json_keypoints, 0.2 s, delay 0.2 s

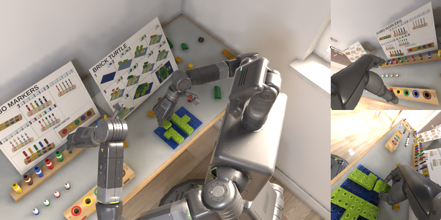R 303 -193 57, -1 -1 -100, 42 91 -1, 15, tips 15 25 124, 16 66 125, 6 45 63, -10 42 56, -22 41 51. L 470 136 335, 0 0 -100, -100 0 0, 96, tips 15 12 123, 21 -106 124, 4 -106 125, -13 -107 122, -28 -104 102. Base. Camera 92 596 1455, 14 -51 -85, -95 -32 4
{"right": {"points": [304.2, -192.0, 177.0, 295.8, -208.9, 57.2, 310.5, -177.0, 56.9], "thumb": [15.2, 25.2, 124.0], "index": [15.7, 65.7, 125.1], "middle": [6.2, 45.1, 63.1], "ring": [-10.0, 42.1, 56.1], "little": [-21.8, 41.3, 50.9]}, "left": {"points": [470.0, 135.6, 455.3, 411.8, 135.6, 335.4, 527.8, 135.6, 335.2], "thumb": [15.1, 12.0, 123.1], "index": [21.1, -105.7, 124.2], "middle": [4.0, -106.2, 125.3], "ring": [-12.5, -106.9, 121.5], "little": [-28.1, -104.4, 102.2]}, "base": [0.0, 0.0, 0.000]}

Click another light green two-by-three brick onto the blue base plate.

{"right": {"points": [304.6, -192.8, 157.2, 299.6, -202.1, 37.2, 308.7, -183.8, 37.2], "thumb": [17.0, 47.4, 118.0], "index": [18.4, 44.4, 118.0], "middle": [6.2, 45.0, 63.3], "ring": [-10.4, 41.6, 56.6], "little": [-21.4, 41.4, 50.8]}, "left": {"points": [470.0, 135.7, 455.3, 411.8, 135.6, 335.4, 527.8, 135.7, 335.2]}}
